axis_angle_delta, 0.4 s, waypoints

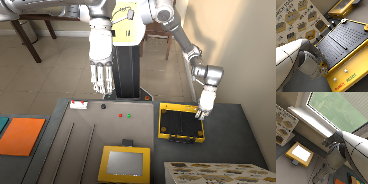R 560 38 443, 0 0 -100, 100 0 0, 104, tips 9 -10 133, 25 112 135, 7 113 135, -11 113 131. L 455 455 69, 0 1 -100, -98 21 1, 16, tips 16 -33 134, 25 -66 136, 6 -66 135, -11 -46 60. Base. Camera 949 150 836, -64 -3 -77, -4 100 0

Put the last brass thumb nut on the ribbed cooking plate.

right position: 0.1 0.0 0.0; rotation: 0.37 0.93 -0.06 0.1
left position: 0.1 -0.2 -0.2; rotation: -0.01 0.01 -1.00 54.6; gripper: 0.2; thumb: 0.1 -0.8 -0.2; index: -0.1 0.6 -0.2; middle: 0.1 0.2 0.0; ring: 0.0 0.1 0.2
base: 0.0 0.0 0.0
